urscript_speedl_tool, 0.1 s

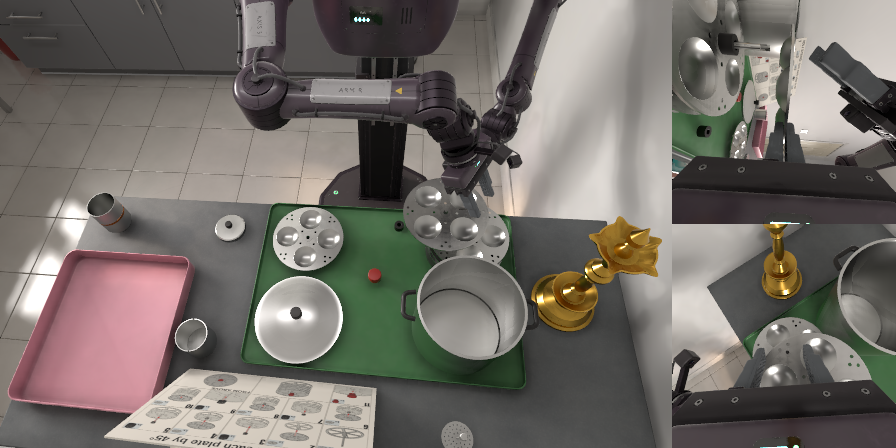R 242 781 469, 41 87 -29, -58 0 -81, 50. L 190 824 550, -66 0 -75, 0 -100 0, 2. Base. Camera 996, -6 88 48, 100 7 0

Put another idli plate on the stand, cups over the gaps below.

speedl(in_tool([0.000, 0.000, 0.000, 0.00, 0.00, 0.00]), a=5) # right
rq_move(140) # right
speedl(in_tool([0.145, -0.009, -0.093, 0.00, 0.00, 0.00]), a=5) # left
rq_move(254) # left
set_base([0.000, 0.000, 0.00])
